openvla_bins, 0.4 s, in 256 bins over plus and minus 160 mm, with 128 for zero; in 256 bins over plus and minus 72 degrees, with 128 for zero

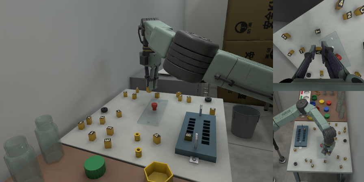R 64 -28 768, 4 93 36, 64 26 -73, 18. Base. Camera 332, -5 -93 -36

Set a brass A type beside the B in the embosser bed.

156 153 45 128 111 121 31 128 128 128
